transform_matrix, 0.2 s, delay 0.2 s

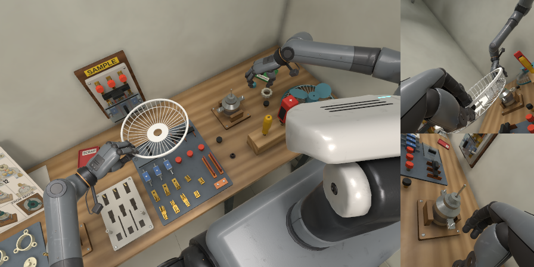R 552 -347 137, 0 0 -100, 67 74 0, 49, tips 16 14 123, 26 79 125, 6 79 124, -13 40 67. L 490 209 230, 24 -64 -73, -25 68 -69, 0, tips 17 -42 123, 24 -54 124, 6 -51 124, -14 -43 57. Base. Camera 58 140 928, 47 -18 -87, -50 -86 -9
right matrix: -0.738 0.675 0.000 0.552 0.675 0.738 0.002 -0.347 0.001 0.002 -1.000 0.137; gripper: 0.049; thumb: 0.016 0.014 0.123; index: 0.026 0.079 0.125; middle: 0.006 0.079 0.124; ring: -0.013 0.040 0.067
left matrix: -0.939 -0.248 0.240 0.490 -0.345 0.683 -0.643 0.209 -0.004 -0.687 -0.727 0.230; gripper: 0.000; thumb: 0.017 -0.042 0.123; index: 0.024 -0.054 0.124; middle: 0.006 -0.051 0.124; ring: -0.014 -0.043 0.057
base: 0.000 0.000 0.000

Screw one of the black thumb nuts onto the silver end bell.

right matrix: -0.805 0.593 -0.009 0.518 0.593 0.805 0.001 -0.371 0.008 -0.004 -1.000 0.081; index: 0.026 0.080 0.125
left matrix: -0.939 -0.247 0.241 0.490 -0.345 0.682 -0.645 0.209 -0.005 -0.689 -0.725 0.230; gripper: 0.001; thumb: 0.027 -0.088 0.091; index: 0.021 -0.022 0.102; middle: 0.007 -0.024 0.104
